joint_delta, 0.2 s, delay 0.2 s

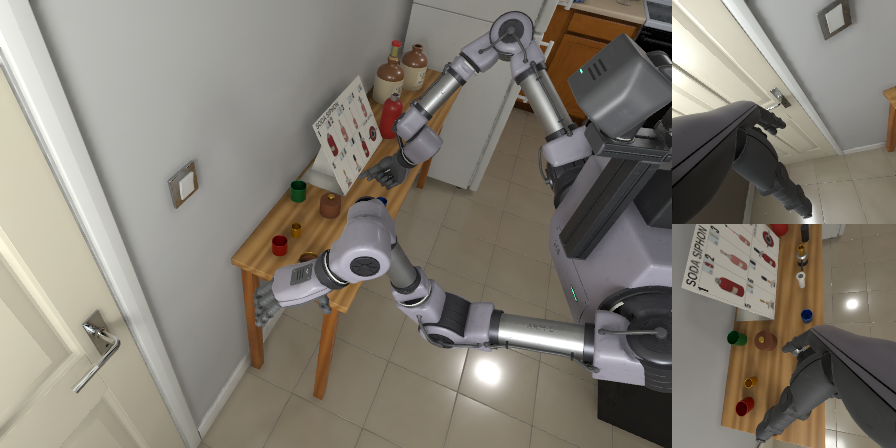R joints -35 138 115 -111 31 31, 486 -408 1061, 80 19 -57, -33 -65 -68, 72, tips 15 -12 123, 26 105 125, 5 44 74, -11 40 66, -27 37 60. L joints 57 -19 89 -19 -110 0, 628 148 1203, 0 0 -100, -100 0 0, 96, tips 15 12 123, 26 -105 124, 5 -106 125, -16 -106 122, -40 -102 103. Torso joints 562. Base. Camera 582 596 1892, -1 -70 -72, -99 -7 9

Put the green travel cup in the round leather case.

R492517482290585421499t500500500i500499500m500500500r500499500l500500500 L500500500499500500500 B500500500
